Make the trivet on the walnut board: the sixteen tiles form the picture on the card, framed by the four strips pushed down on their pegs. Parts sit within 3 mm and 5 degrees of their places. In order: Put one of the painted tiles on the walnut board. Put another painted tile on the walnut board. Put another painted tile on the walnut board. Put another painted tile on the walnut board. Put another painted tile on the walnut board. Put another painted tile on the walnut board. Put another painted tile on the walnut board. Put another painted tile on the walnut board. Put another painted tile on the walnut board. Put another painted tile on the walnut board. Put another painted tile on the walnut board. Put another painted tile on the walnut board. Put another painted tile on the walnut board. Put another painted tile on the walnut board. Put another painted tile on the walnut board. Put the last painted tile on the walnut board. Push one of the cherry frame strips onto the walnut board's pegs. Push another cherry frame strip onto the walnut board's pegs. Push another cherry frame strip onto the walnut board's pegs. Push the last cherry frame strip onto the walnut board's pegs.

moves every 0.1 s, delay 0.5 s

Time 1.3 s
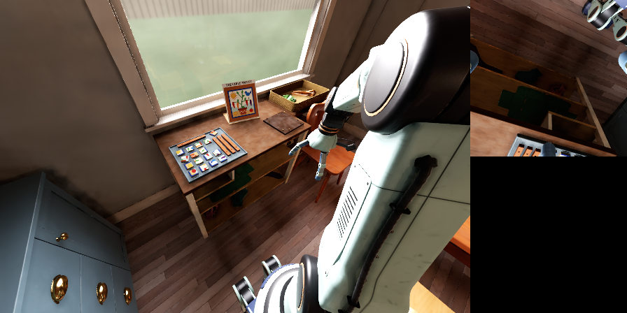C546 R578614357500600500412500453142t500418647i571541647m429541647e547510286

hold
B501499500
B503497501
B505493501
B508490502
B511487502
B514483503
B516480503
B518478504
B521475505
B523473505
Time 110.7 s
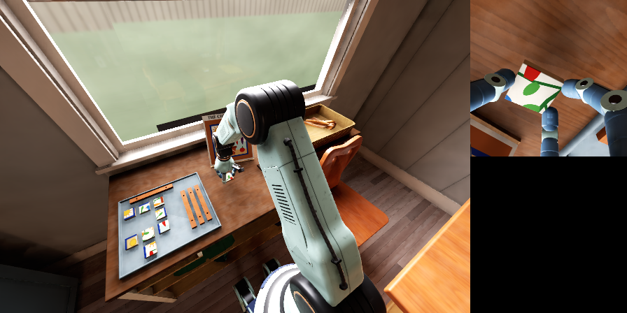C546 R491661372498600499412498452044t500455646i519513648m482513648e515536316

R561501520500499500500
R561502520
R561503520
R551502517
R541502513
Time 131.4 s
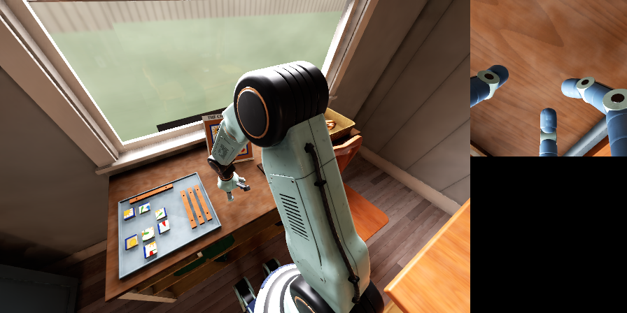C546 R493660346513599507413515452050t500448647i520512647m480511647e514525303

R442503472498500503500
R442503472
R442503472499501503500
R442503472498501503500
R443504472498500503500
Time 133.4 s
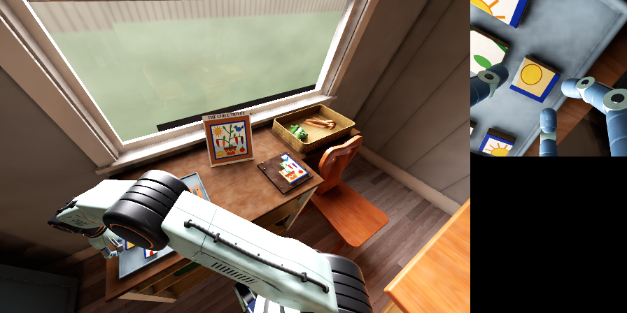C546 R390665297500600500411500454050t500448647i520512647m480511647e465560281

R499513500
R499510500
R500507500
R500504500
R500502500
R500501500
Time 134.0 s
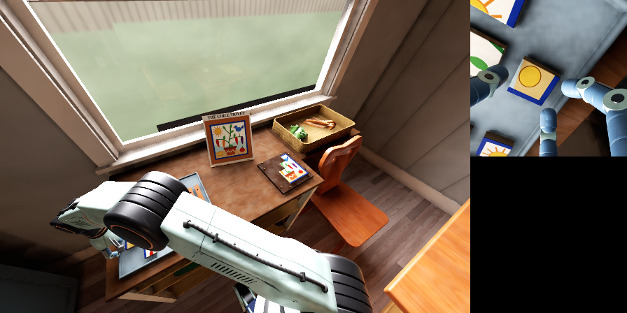C546 R390668297500600500411500454050t500448647i520512647m480511647e464562281

Ri499499500
hold
Rt500507500i501500500
Ri500500499
Rt500507500
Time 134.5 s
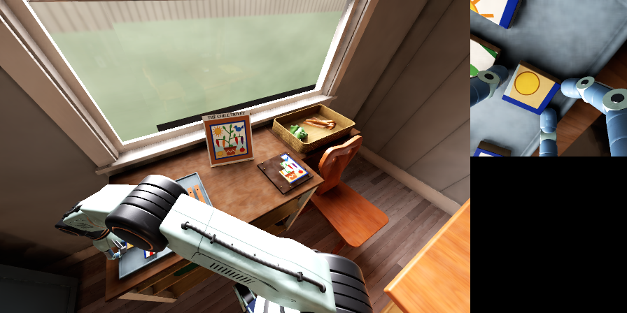C546 R390671297500600500411500454049t500448647i520511647m480511647e463564281

Rt500507499
Rt500507499i500499500
Ri499498500
hold
Ri499497500m500498500
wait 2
R500494500
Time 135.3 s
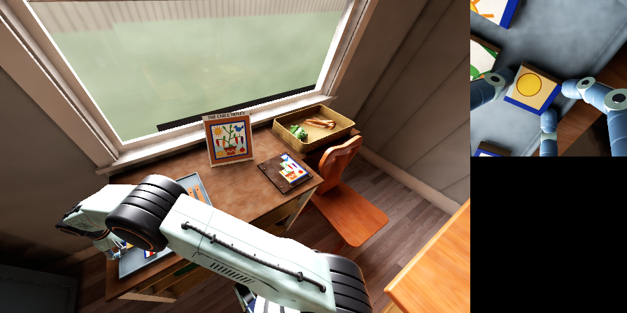C546 R390671297500600500411500454045t500454646i520512646m480512647e463564281

R500488500
R500484500
R500485500
R500491500
hold
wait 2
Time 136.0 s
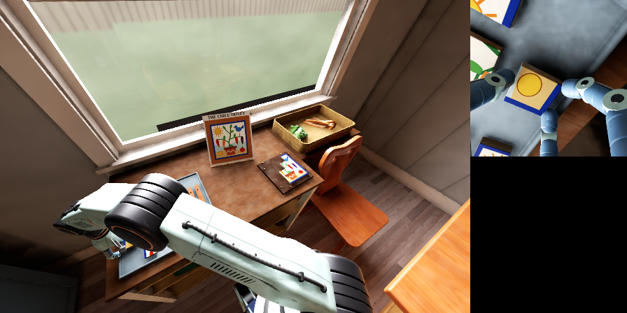C546 R390668297500600500411500454045t500455646i520512647m480512647e464561281

R505499502500503500500
R512498504500508500500
R522497509500516500500
R532497513500525500500
R545497518500534500500
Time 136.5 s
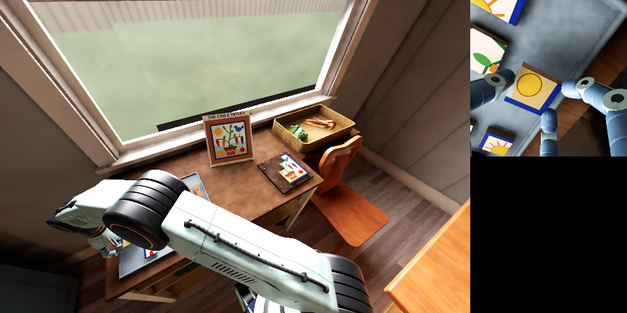C546 R390665297500600500411500454045t500455646i520512647m480512647e465560281

R554497521499541500500
R559496523499544500500
R559496524500544499500
R560497524500545499500i500498500
R558498523499544499500m500499500
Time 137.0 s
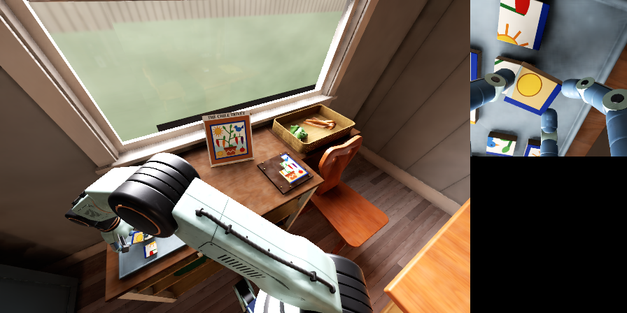C546 R402664302500600500401500483045t500455646i520512647m480512647e470552283

R558498523499544499500i500499500
R559498523500545499500
R558498523500545498500
R558499523500544498500
R559499523500544499500
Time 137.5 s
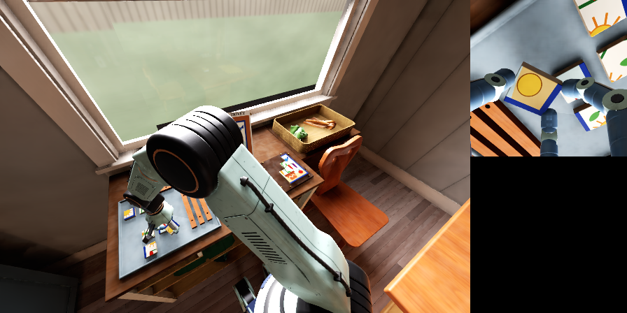C546 R434662314499600500422499562045t500455646i520512647m480512647e487535291

R559499523500544499500
R559499523500544499500
R558500523500544499500
R559500524500545499500
R559500524500545498500
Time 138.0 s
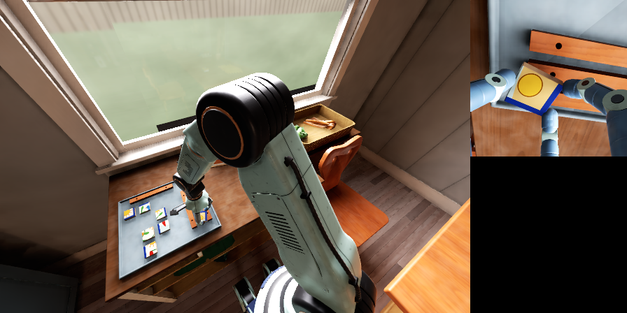C546 R467661326500600499495501600045t500455646i520513647m480513647e503526296

R558500523500543498500
R557501523500543499500
R558501523500544499500
R559501524500545498500
R558501524500544498500
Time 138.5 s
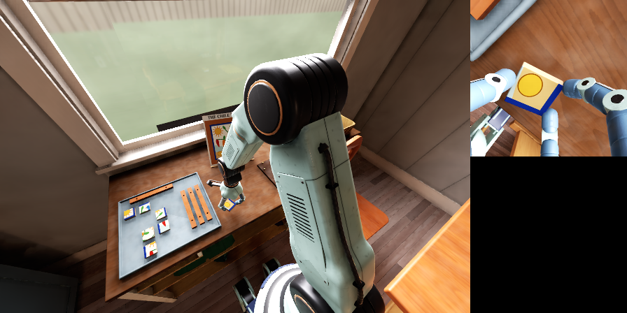C546 R499661339499600499573501569045t500455646i520513647m480513647e519522301

R559502524500544498500
R559502524500544498500
R557502524500542498500
R548503520500536499500
R538502516501528499500
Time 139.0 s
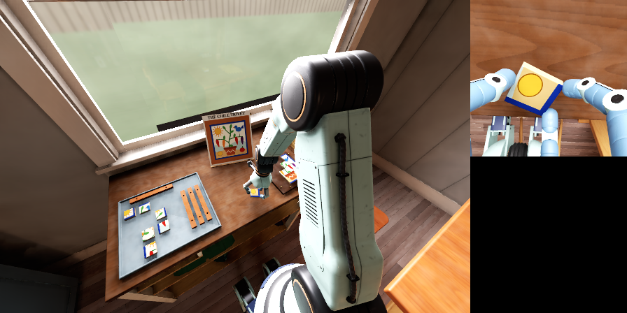C546 R531661351499600499600500491045t500455646i520513647m480513647e532522307

R527501512501520498500
R518502508500513499500
R510501504500508499500
R505501502500504499500
hold
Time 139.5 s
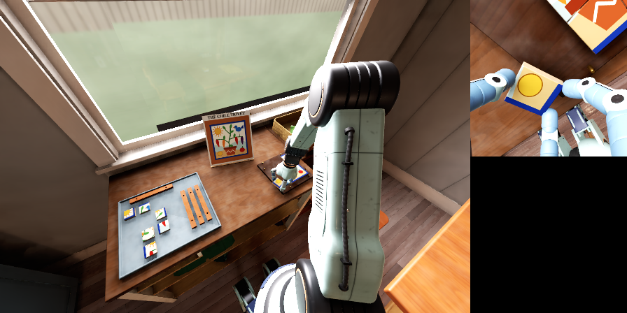C546 R561662362499600498566499425045t500455646i520513647m480513647e547527315

hold
hold
R500504500500500499500
R500509500
R500511500500500499500
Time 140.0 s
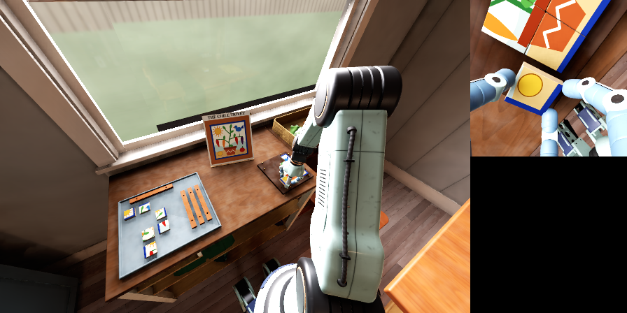C546 R568663365500600498550498413045t500455646i520513647m480513647e551529317

R500510500
R501507500
R501504501
R501502501
hold
R500501500
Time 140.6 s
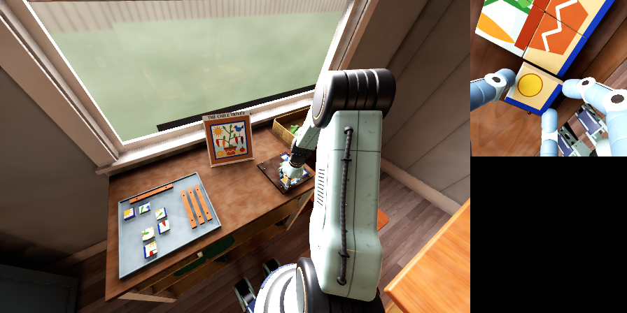C546 R568666365502600498550498413045t500455646i520513647m480513647e551531319

hold
hold
Rt500493500m500498499
Ri500496499m500496499
Rt500493500m501496499
Rt500494500i500499499m500498500
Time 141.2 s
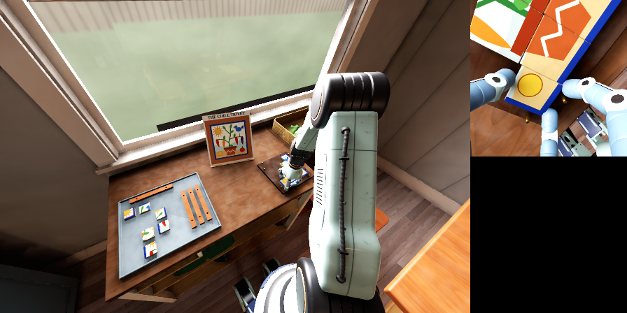C546 R569669365502600498550498413045t500455646i520513647m480513647e552533321

Rt500498500i500501500m500501500
Ri500502500
Rt500502500
hold
Rt500501500
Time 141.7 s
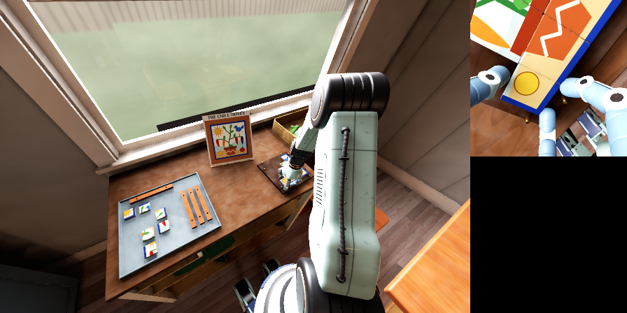C546 R569669365502600498550498413048t500448646i520510646m480510646e552533321

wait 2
R500487500
R500476499
R495482497499497500500
R488494495499493500500
R477499492499487500500
R465498489500481501500
R451498484500474501500
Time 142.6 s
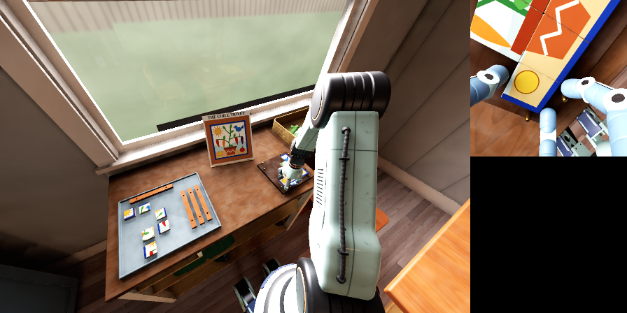C546 R569665365502600499550498413049t500448646i520512646m480511646e551530318

R442498480500468501500
R439498479499467501500i500499500
R438498479499466501500
R437499479499466502500
R438500479499466502500
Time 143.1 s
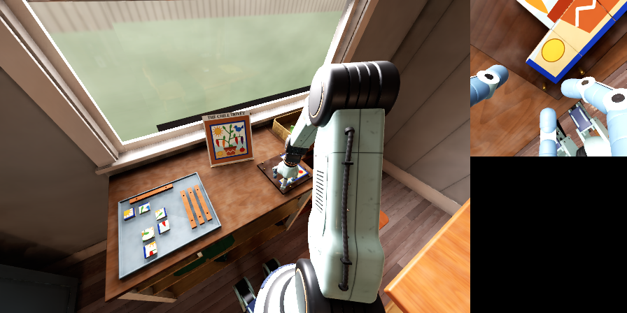C546 R556661361502600498570497428049t500448646i520512646m480511646e543526313

R436500478499465502500
R436500479500465502500
R437500479500466501500
R436501479499465501500
R436501479499465502500
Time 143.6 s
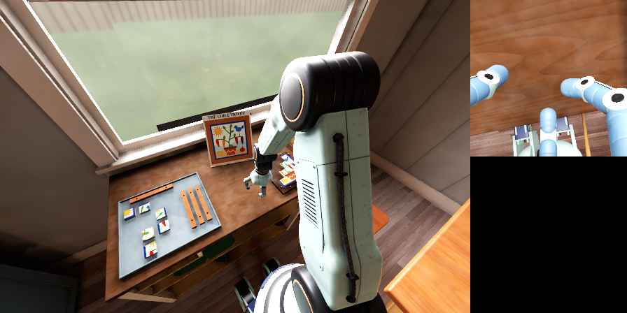C546 R526660351502600499597498478049t500448646i520511646m480511646e531523307

R437502479499466502500
R437502479499466501500
R437502479499466501500
R436502479500466502500
R437503479500466502500
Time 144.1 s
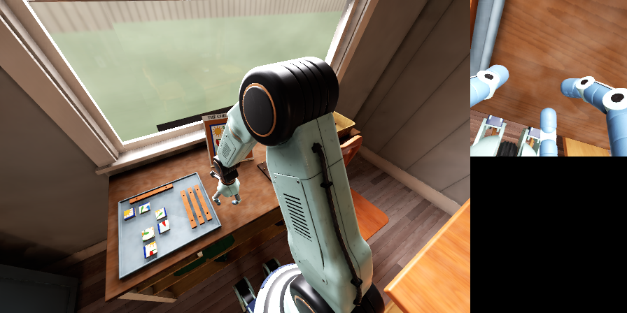C546 R491661339502600500590498543049t500448646i520511646m480511646e515524302

R437504479499466501500
R437504479499466501500
R437504480500466501500
R439504480500467501500
R448504482500471501500
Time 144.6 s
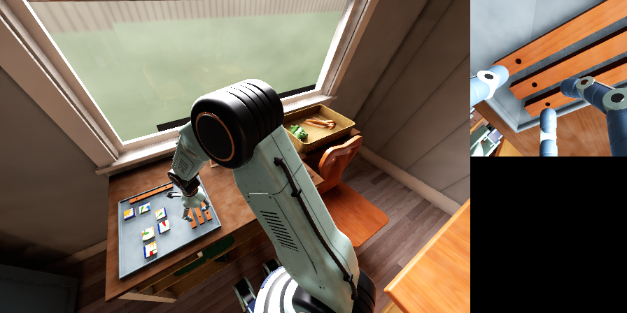C546 R453662327501600500539499592049t500448646i520511646m480511646e495532296

R461503487500478502500
R472503491500485502500
R481502494500490501500
R489501497500494500500
R494501498500497500500
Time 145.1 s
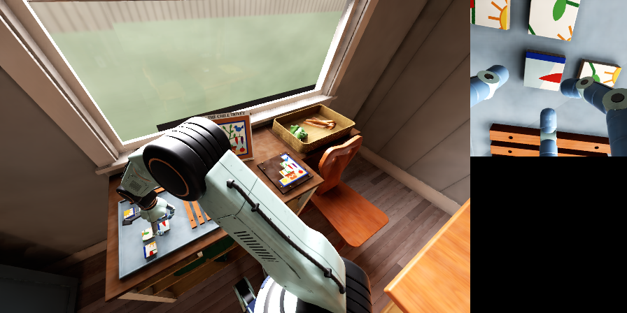C546 R418664316501600500476500597049t500448646i520511646m480511646e478545291

hold
hold
hold
R500507500
R500513500500499501500
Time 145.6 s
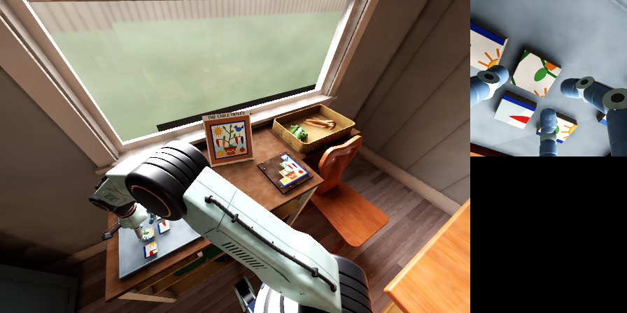C546 R407665312501600500455500589049t500448646i520511646m480511646e473551289

R501513500
R501510500500500500500
R500507500
R499504500
hold
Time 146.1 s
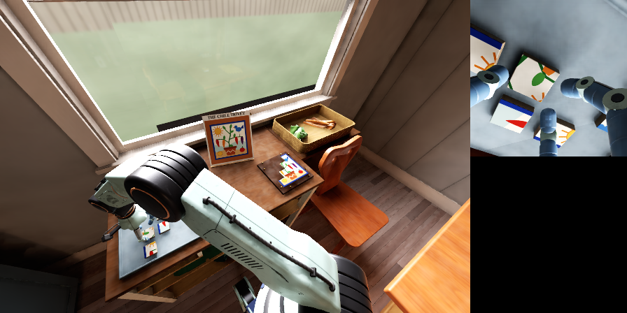C546 R406667312500600500454500589049t500448646i520511646m480511646e472552289

hold
hold
Rt500506500i498499501m502499501
hold
Rt500506500
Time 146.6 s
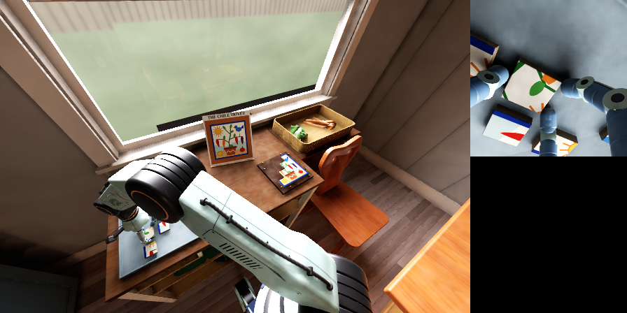C546 R406671312500600500454500589049t500448646i520511646m480511646e471555290

Rt500506499i498500500m502500500
Rt500507499i498500500m502500500
hold
hold
Ri499498500
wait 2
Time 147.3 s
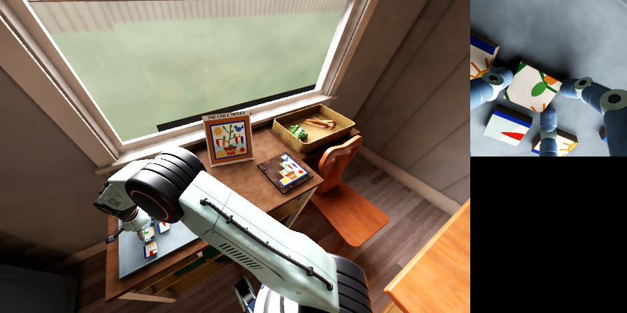C546 R406671312500600500454500589045t500452647i519511647m481511647e471554290

R500496500
R500490500
R500485500
R500484500
R500490500
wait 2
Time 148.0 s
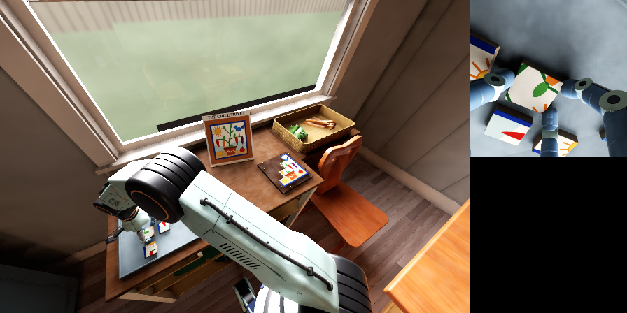C546 R406670312500600500454500589044t500454646i519512648m482512648e472553289

hold
R505498503500499500500
R512498506500497500500
R521497512499493500500
R531497517499490500500
R544496524500487500500
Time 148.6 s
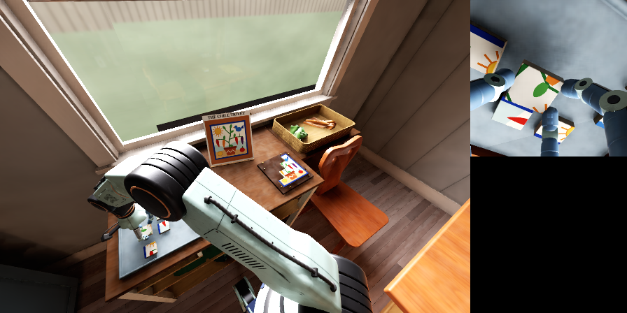C546 R406665312500600500454500589044t500454646i519512648m482513648e473551289

R554496529500483500500
R556496530500482500500
R557497530500483500500
R558497531500482500500
R557497530499482500500
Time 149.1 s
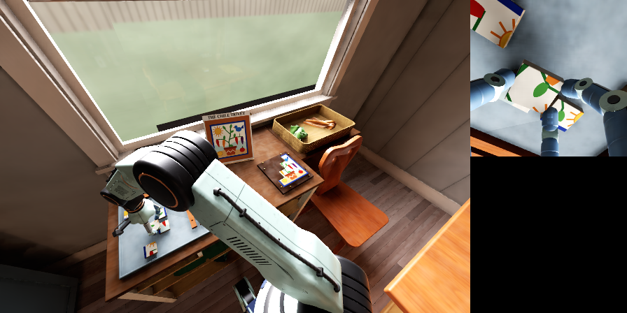C546 R415664317500600500445500584044t500454646i519512648m482513648e478546292

R557498530500482499500
R556499531500483499500
R557499531500482500500
R557499531500482500500
R557499531500482499500
